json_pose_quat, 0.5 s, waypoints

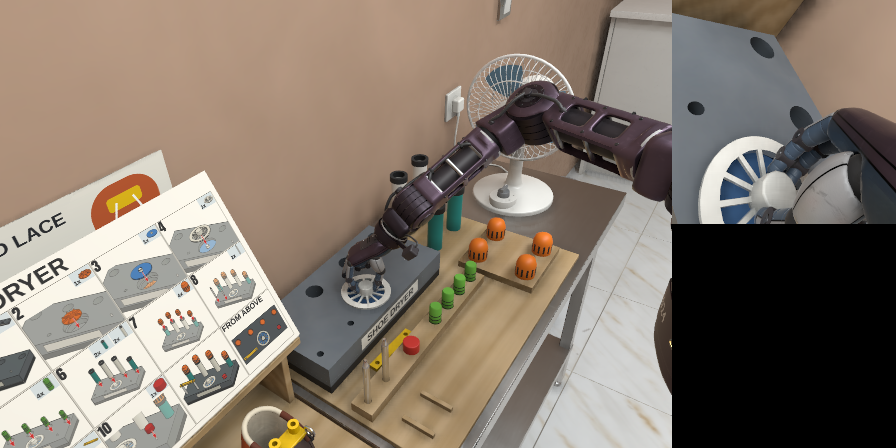R 563 -231 96, -2 2 -100, 98 21 -2, 22, tips 12 21 104, 20 56 105, 5 56 105, -8 34 48, -18 34 43. Base. Camera 322 514 794, 30 -77 -57, -95 -31 -8
{"arm": {"position": [0.563, -0.231, 0.096], "rotation": [0.014, -0.629, -0.778, -0.001], "gripper": 0.022, "thumb": [0.012, 0.021, 0.104], "index": [0.020, 0.056, 0.105], "middle": [0.005, 0.056, 0.105], "ring": [-0.008, 0.034, 0.048], "little": [-0.018, 0.034, 0.043]}, "base": [0.000, 0.000, 0.000]}

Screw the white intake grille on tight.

{"arm": {"rotation": [0.014, -0.901, -0.434, 0.007], "gripper": 0.008, "thumb": [0.015, 0.042, 0.098], "index": [0.018, 0.046, 0.102], "middle": [0.004, 0.046, 0.101], "ring": [-0.009, 0.035, 0.047]}}
